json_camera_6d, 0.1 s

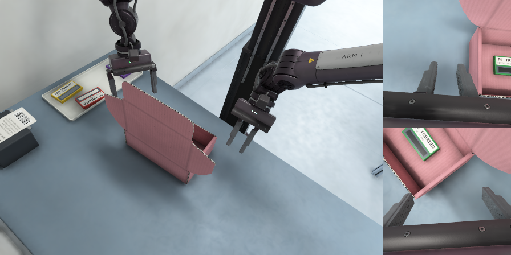R -171 -106 794, 1 82 57, -90 26 -35, 109. L 126 49 734, -45 86 25, -83 -50 24, 30. Base. Camera 732, 13 -59 -79
{"right": {"position": [-0.171, -0.106, 0.794], "rotation": [0.433, 0.508, -0.745, -0.902, 0.257, -0.348], "gripper": 0.109}, "left": {"position": [0.126, 0.049, 0.734], "rotation": [-0.326, 0.101, -0.940, -0.834, -0.500, 0.235], "gripper": 0.030}, "base": [0.000, 0.000, 0.000]}

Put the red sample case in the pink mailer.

{"right": {"position": [-0.221, -0.128, 0.816], "rotation": [0.604, 0.440, -0.665, -0.793, 0.415, -0.446], "gripper": 0.109}, "left": {"position": [0.126, 0.050, 0.734], "rotation": [-0.326, 0.101, -0.940, -0.834, -0.500, 0.235], "gripper": 0.030}, "base": [0.000, 0.000, 0.000]}
